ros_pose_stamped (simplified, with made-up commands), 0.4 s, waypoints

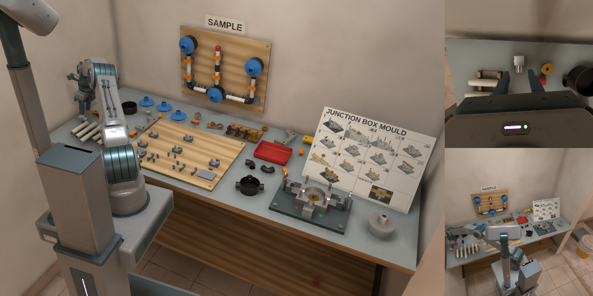R 566 519 918, 0 24 -97, 100 2 0, 40. Base. Camera -753 -588 1868, 78 24 -58, 32 -95 4
pose: {position: {x: 0.5659, y: 0.5194, z: 0.9178}, orientation: {x: -0.694, y: -0.710, z: -0.083, w: 0.085}}
gripper: {position: 0.0400}
base: {forward: 0.0000, left: 0.0000, turn_left: 0.000}

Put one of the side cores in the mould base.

pose: {position: {x: 0.5699, y: 0.5381, z: 0.9164}, orientation: {x: -0.679, y: -0.724, z: -0.085, w: 0.087}}
